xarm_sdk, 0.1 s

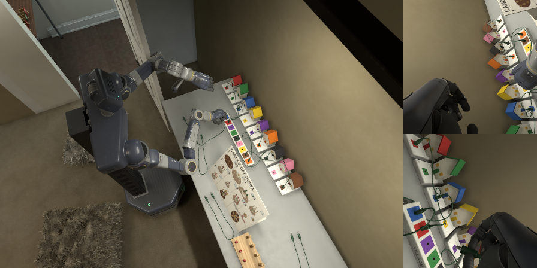R 618 -27 169, 38 -35 -86, 88 41 22, 1, tips 18 35 106, 19 57 108, 6 44 64, -10 43 57, -22 42 52. L 559 75 453, 56 32 -76, -50 87 0, 11, tips 17 -28 106, 18 -65 108, 6 -43 75, -10 -40 66, -22 -39 60. Base. Camera 237 -743 1607, 14 43 -89, 93 -36 -3
right.set_servo_cartesian([617.8, -27.2, 168.8, 165.6, 27.7, 108.1])
right.set_gripper_position(9)
right.move_thumb(18.0, 34.5, 105.8)
right.move_index(18.5, 56.7, 107.5)
right.move_middle(6.3, 44.4, 64.0)
right.move_ring(-10.2, 43.0, 56.9)
right.move_little(-22.1, 41.7, 51.8)
left.set_servo_cartesian([559.0, 75.3, 453.4, 180.0, 40.2, -150.1])
left.set_gripper_position(96)
left.move_thumb(17.5, -28.4, 106.4)
left.move_index(17.7, -65.3, 107.9)
left.move_middle(6.1, -43.2, 74.5)
left.move_ring(-9.7, -40.5, 66.2)
left.move_little(-21.7, -38.9, 59.7)
base.move(0.0, 0.0, 0.0)

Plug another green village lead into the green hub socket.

right.set_servo_cartesian([662.3, -56.7, 168.0, 167.8, 40.4, 112.9])
right.set_gripper_position(0)
right.move_thumb(18.2, 39.4, 103.9)
right.move_index(19.6, 50.9, 104.9)
right.move_middle(6.3, 45.4, 62.6)
right.move_ring(-10.2, 43.3, 56.4)
right.move_little(-21.8, 41.7, 51.8)
left.set_servo_cartesian([559.0, 75.3, 453.1, 180.0, 40.2, -150.1])
left.set_gripper_position(99)
left.move_thumb(17.5, -28.0, 106.2)
left.move_index(17.5, -65.2, 108.2)
left.move_middle(6.1, -43.2, 74.7)
left.move_ring(-9.8, -40.5, 65.4)
left.move_little(-21.5, -38.9, 59.8)
base.move(0.1, 0.0, 0.0)
